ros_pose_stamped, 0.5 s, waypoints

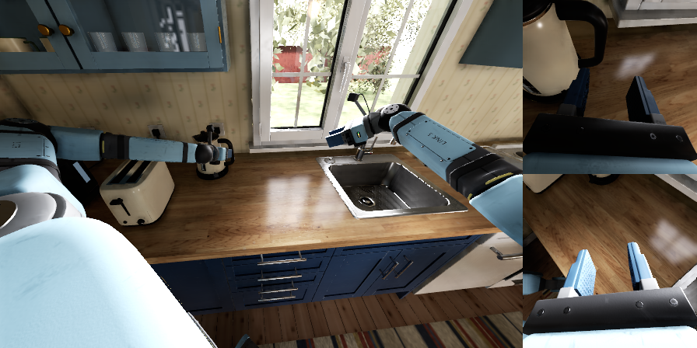R 722 222 332, -15 83 -54, 98 18 0, 44. L 567 640 192, 82 34 -46, 40 -91 3, 50. Camera 134 56 590, 62 51 -59, 64 -77 0
right_pose: {position: {x: 0.7223, y: 0.2220, z: 0.3325}, orientation: {x: -0.563, y: -0.675, z: -0.306, w: 0.367}}
right_gripper: {position: 0.0442}
left_pose: {position: {x: 0.5674, y: 0.6405, z: 0.1920}, orientation: {x: -0.834, y: -0.185, z: -0.512, w: 0.093}}
left_gripper: {position: 0.0499}

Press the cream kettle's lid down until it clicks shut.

right_pose: {position: {x: 0.7227, y: 0.2223, z: 0.3326}, orientation: {x: -0.563, y: -0.675, z: -0.306, w: 0.366}}
left_pose: {position: {x: 0.5532, y: 0.6311, z: 0.2020}, orientation: {x: -0.834, y: -0.185, z: -0.512, w: 0.092}}
